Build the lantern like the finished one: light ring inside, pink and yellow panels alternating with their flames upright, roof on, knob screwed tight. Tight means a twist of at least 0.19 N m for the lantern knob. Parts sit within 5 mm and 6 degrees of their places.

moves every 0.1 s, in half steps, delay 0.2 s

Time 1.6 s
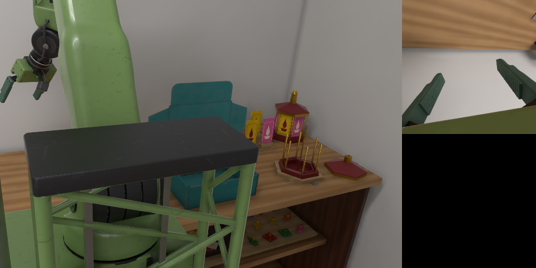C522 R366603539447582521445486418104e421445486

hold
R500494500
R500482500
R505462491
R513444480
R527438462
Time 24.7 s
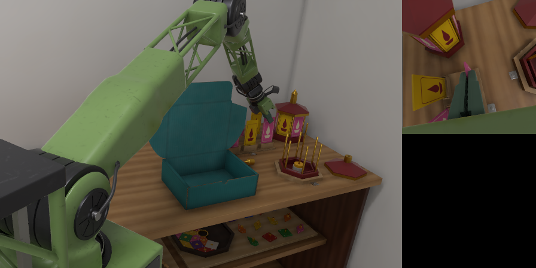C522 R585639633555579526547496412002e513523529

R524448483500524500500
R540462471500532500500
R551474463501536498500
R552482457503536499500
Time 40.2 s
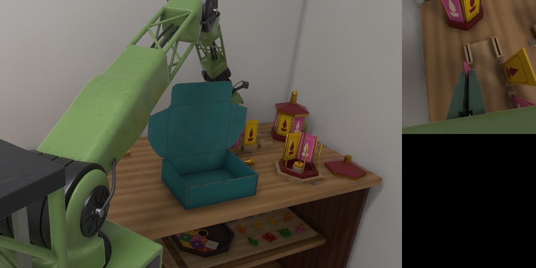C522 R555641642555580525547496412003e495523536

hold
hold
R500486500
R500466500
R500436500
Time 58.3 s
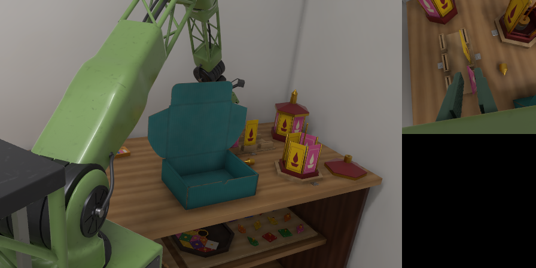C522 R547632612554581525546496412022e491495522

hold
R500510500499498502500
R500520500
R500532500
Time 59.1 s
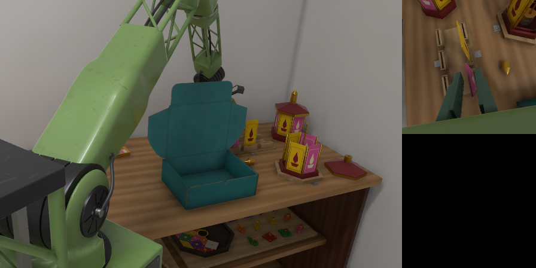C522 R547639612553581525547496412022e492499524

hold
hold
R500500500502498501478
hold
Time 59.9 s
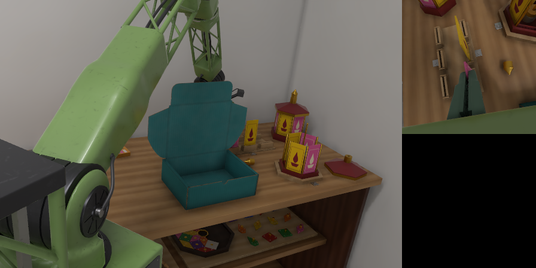C522 R547641612553581525548496412003e493501525

hold
hold
R500486500
R499466502
R499436502
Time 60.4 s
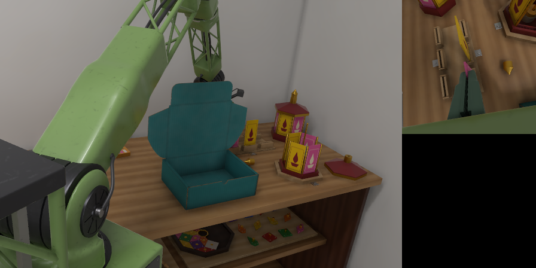C522 R547641612553581525547496412002e493501525

R501414503
R503396504
R508394506
R512400507501496498500
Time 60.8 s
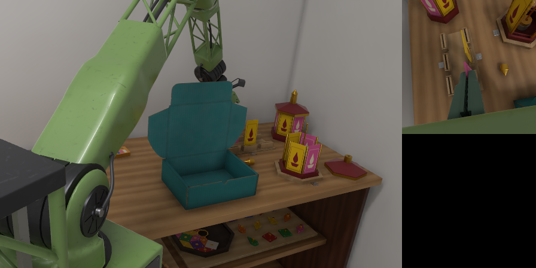C522 R547629613553581526548497412002e492493521

R520406508504488497500
R527414509507478495500
R536426510508470493500
R555446499508466493500
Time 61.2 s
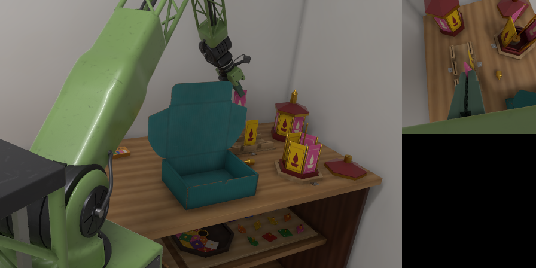C522 R549606614552580529551497414002e491481512

R572470484505464494500
R571508467500462496500
R561540457495462497500
R551558450493464501500
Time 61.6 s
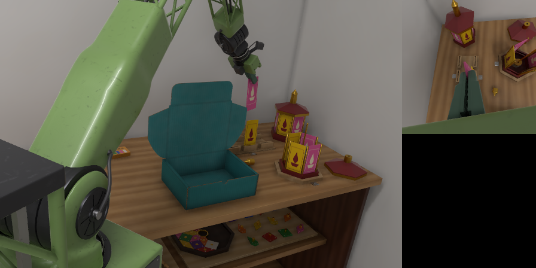C522 R561594614547576545570498429002e499473503

R544562446494464503500
R539562448494464503500
R531564449494466503500
R530564448495464506500
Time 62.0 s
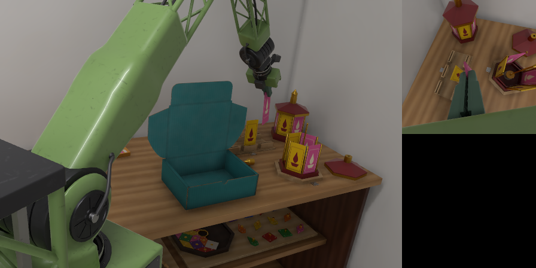C522 R573605604534578553587495451002e513474498

R533566445496464507500
R541568452498464508500
R547562462499466506500
R541548474500474504500
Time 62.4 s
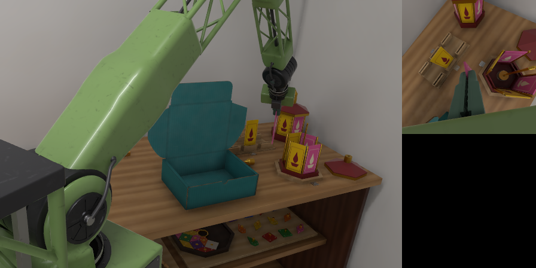C522 R580619592516581557597497477002e528480494

R529530488501486503500
R514514498
R504504500501498498500
hold
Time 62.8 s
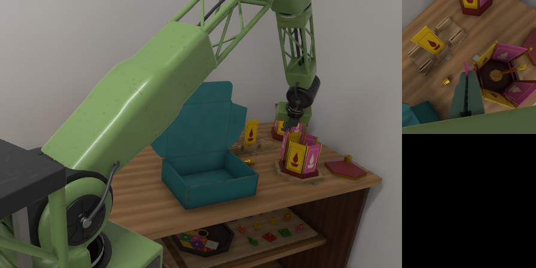C522 R589629587502581558600501496002e541489492

hold
R507508499
R514516498
R514524498
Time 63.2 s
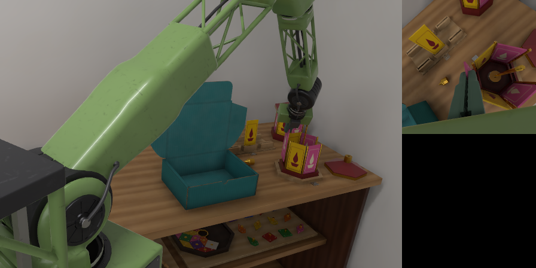C522 R589630587502581559600500497002e542489492

R507526499
R502528501
R502528501
R502526501
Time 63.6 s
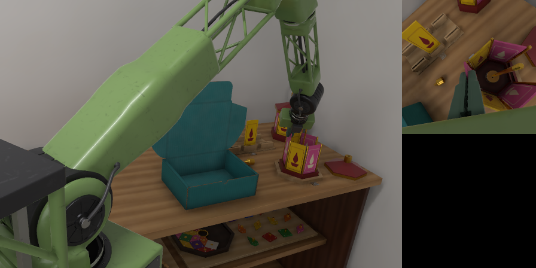C522 R591635586502581559600500497002e544493493

R500520500
R500512500
hold
hold
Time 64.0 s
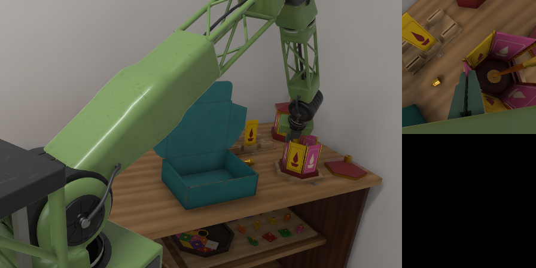C522 R592640587502581559600500497002e546497495

R500500500500500500516
hold
hold
hold
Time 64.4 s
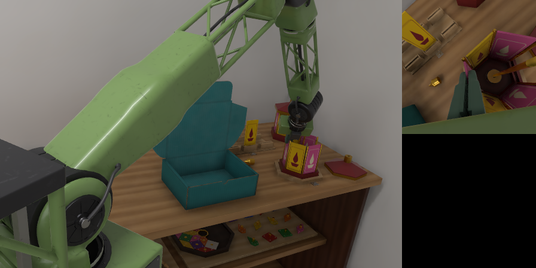C522 R592641586502581559600500497007e546497495

hold
hold
hold
hold
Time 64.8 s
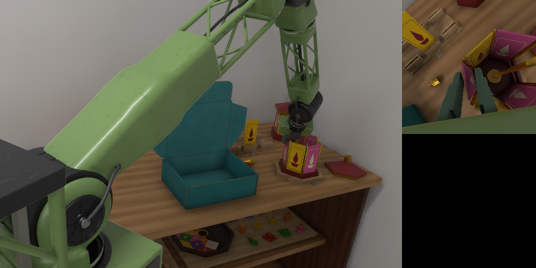C522 R592641586502581559600500497022e546497495

R500486500
R500470500500502500500
R500448500501508498500
R502432501499518497500
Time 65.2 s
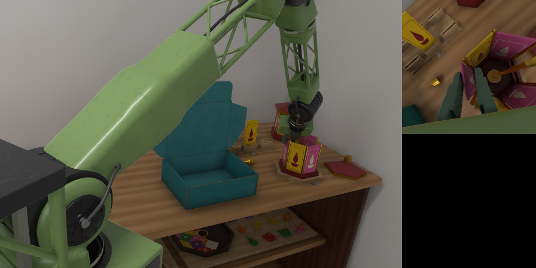C522 R592640587502581559600500497022e546497495

R501420507500526496500
R494418515503532495500
R485424528503536495500
R476428542503536495500
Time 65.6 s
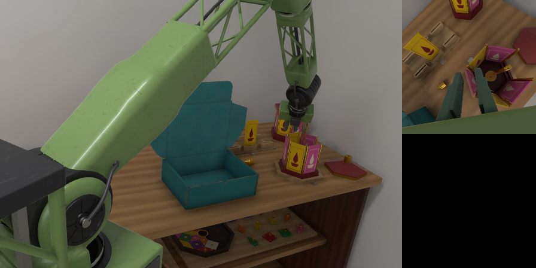C522 R592625587511581558599498485022e539486492

R464440556503536495500
R456456567505536496500
R448480574504536497500
R444500577503536499500
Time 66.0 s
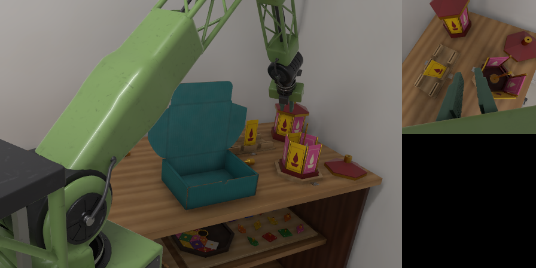C522 R587610595529578555591495459022e525477494

R447520576502536501500
R450536569499536502500
R457552556498536504500
R462562546498534504500
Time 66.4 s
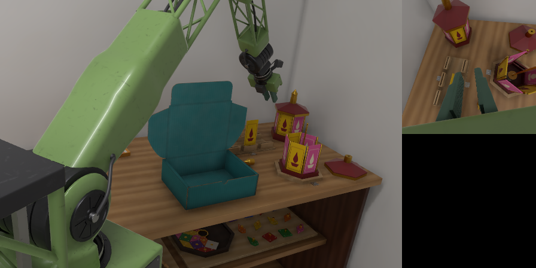C522 R575609611543577547576496436022e511482505

R475568530498534504500
R484570518496532503500
R494556508497524501500
R498538504499512502500
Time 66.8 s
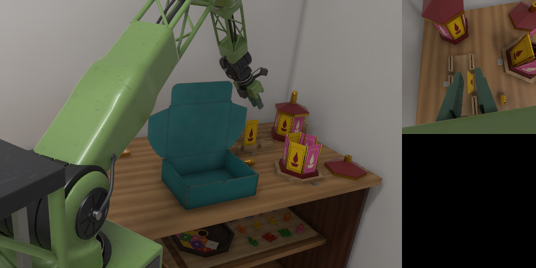C522 R567622621551579532557497418022e503496519

R501518498
R501504498500502500500
hold
hold
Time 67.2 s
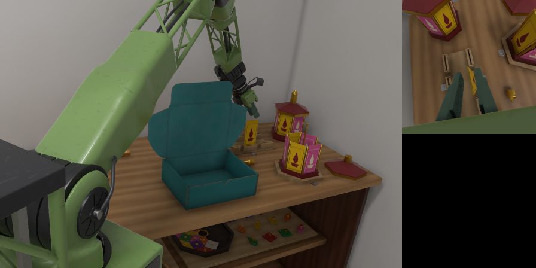C522 R566631622554580525547496412022e503504524

R502510501500498500500
R500522500
R500534500
R499538502
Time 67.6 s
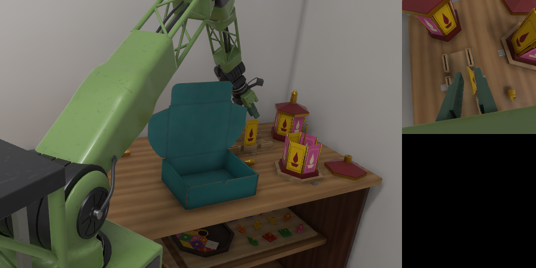C522 R566632622554580525547496412022e502505525

R501534503
R500524500
R501512498
R500504500
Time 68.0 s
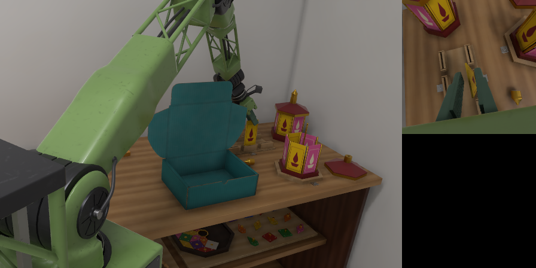C522 R566639623554580525547496412022e503510527

hold
R500500500500498500478
R500500500
hold
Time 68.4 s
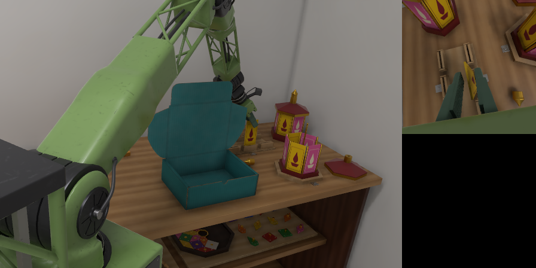C522 R566641622554580525547496412022e503511527

hold
hold
hold
hold
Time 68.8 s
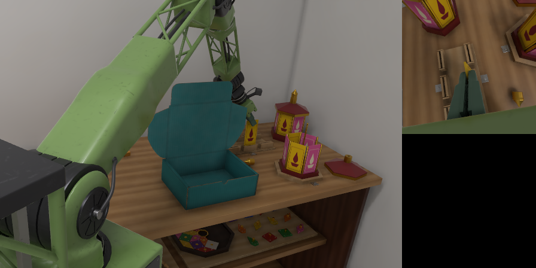C522 R566641622554580526548496412002e504510527

hold
R500484500
R502466501
R516444504504492497500
R539434507507484495500
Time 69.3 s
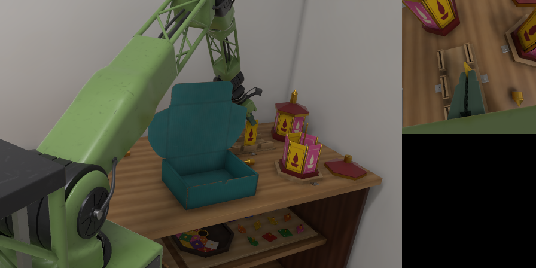C522 R566640623554580526548496412002e503510527

R571438503508476493500
R591454498510472494500
R603468493510470494500
R605474485507470495500
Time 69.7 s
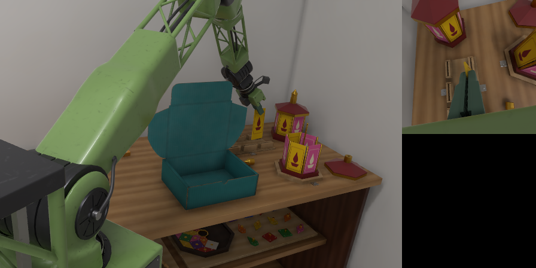C522 R574627623553577534557498418002e508502521

R603478480505470494500
R603482475505470494500
R598484468503470495500
R596486464502470496500
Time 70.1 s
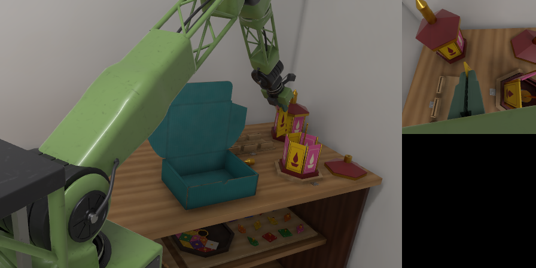C522 R597621621547573550574499432002e524500512

R592488458502470496500
R589492447500470496500
R582498434497470496500
R571504424494472499500
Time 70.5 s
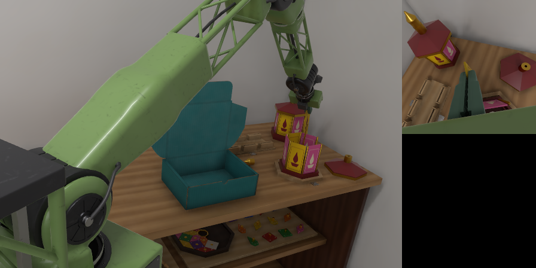C522 R617618613537570561587497451002e541501502

R547518414491470504500
R515530411487470507500
R476538429486468509500
R445542455486468509500
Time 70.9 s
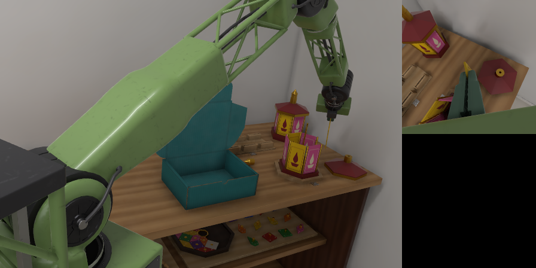C522 R632620597523573565596495472002e555502490

R444538477489476508500
R458528494493486505500
R478516500496492503500
R492506503
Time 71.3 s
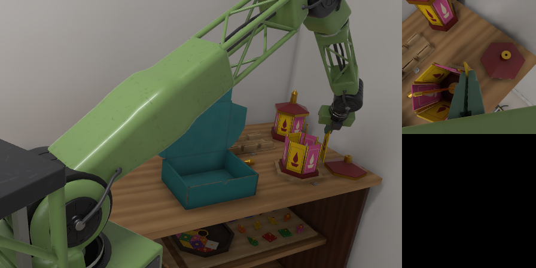C522 R625628586505579561600499493002e559501486

hold
hold
hold
hold
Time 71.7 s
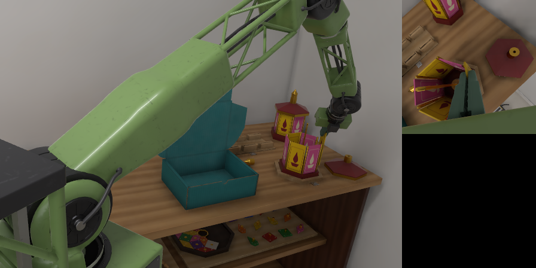C522 R622630585502580559600500497002e559502487

R493508501
R488516501
R490524502
R495526502
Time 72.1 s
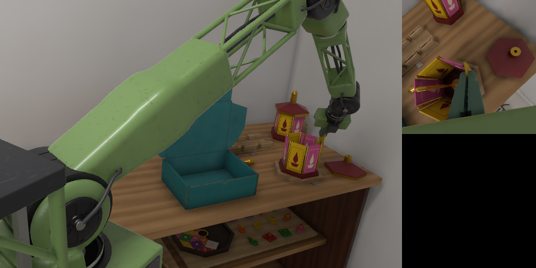C522 R621631586502580560600500497002e559502487

R497528501
R498528499
R498526499
R500522500
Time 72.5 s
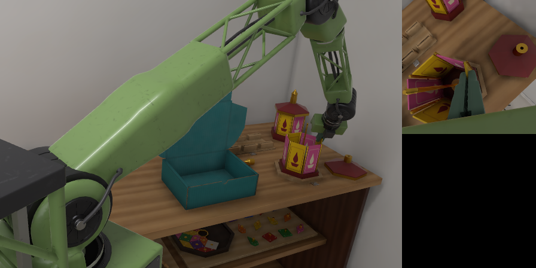C522 R620637586502580560600500497002e559505489

R500512500
hold
hold
R500500500500500500516
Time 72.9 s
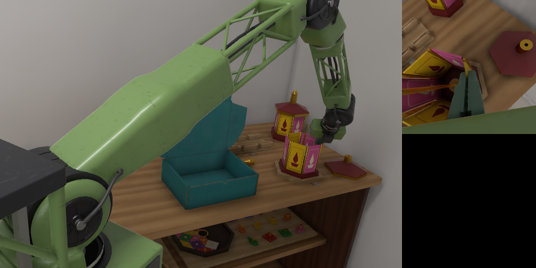C522 R620640586502580560600500497002e560508490

hold
hold
hold
hold
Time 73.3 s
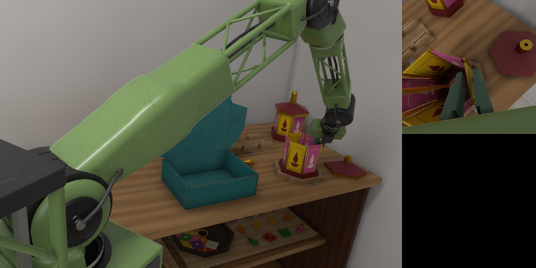C522 R620640586502580560600500497022e560508490

hold
hold
R500486500
R500468500
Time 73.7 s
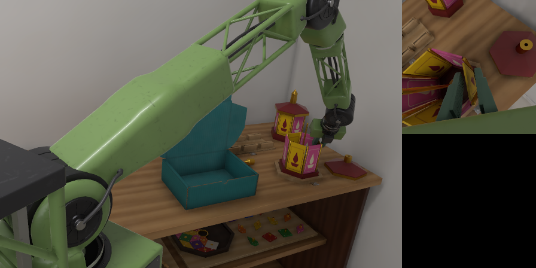C522 R620640586502580560600500497022e560508490

R502440501
R506420501500500500526
R521410507500502500500
R543416513500506500500
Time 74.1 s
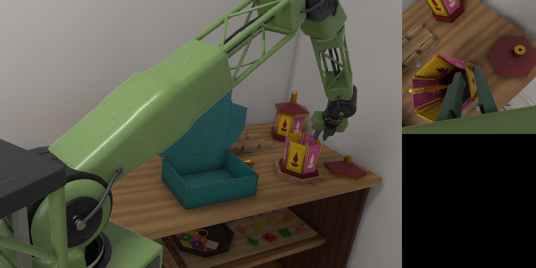C522 R620631586502580560600500496022e559504488

R569460523500516500500
R589506529503526499500
R592546530503532499500
R585564527503534499500
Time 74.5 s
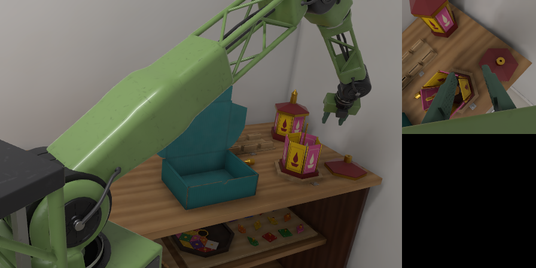C522 R631618589507580559599500488048e558499485

R576576524503534499500
R570586521503532499500
R559588517501532498500
R544584512501528498500
